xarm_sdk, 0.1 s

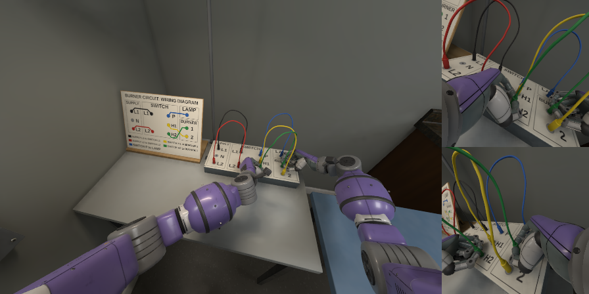R 524 -287 56, 3 79 -61, 100 -4 0, 0, tips 18 37 106, 18 58 110, 6 45 62, -10 43 55. L 514 -197 55, 31 -73 -61, -92 -39 0, 0, tips 18 -35 105, 19 -55 108, 7 -44 64, -10 -42 56. Base. Head -3 44. Camera 118 -4 570, 72 -4 -69, -5 -100 0
right.set_servo_cartesian([523.5, -287.4, 56.4, 179.7, -52.1, 88.2])
right.set_gripper_position(0)
right.move_thumb(18.4, 36.6, 106.0)
right.move_index(18.5, 58.0, 109.8)
right.move_middle(6.5, 44.8, 62.4)
right.move_ring(-10.0, 42.8, 55.5)
left.set_servo_cartesian([513.8, -196.6, 55.5, -180.0, -52.8, -67.3])
left.set_gripper_position(0)
left.move_thumb(18.4, -34.7, 105.3)
left.move_index(19.0, -55.2, 108.1)
left.move_middle(6.6, -44.0, 63.5)
left.move_ring(-10.0, -41.6, 56.5)
base.move(0.0, 0.0, 0.0)
head.move(-3.0, 44.0)

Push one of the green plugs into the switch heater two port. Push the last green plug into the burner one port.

right.set_servo_cartesian([522.8, -288.9, 57.4, 179.9, -52.0, 88.1])
right.set_gripper_position(4)
right.move_thumb(21.8, 54.5, 94.0)
right.move_index(22.3, 39.0, 96.7)
right.move_ring(-10.0, 42.6, 55.8)
left.set_servo_cartesian([510.7, -196.4, 46.4, -180.4, -52.4, -66.9])
left.move_thumb(20.0, -51.2, 96.1)
left.move_index(23.3, -37.1, 95.7)
left.move_middle(6.6, -45.0, 62.8)
left.move_ring(-9.9, -42.6, 55.6)
base.move(-0.1, 0.0, 0.0)
head.move(-2.9, 43.9)
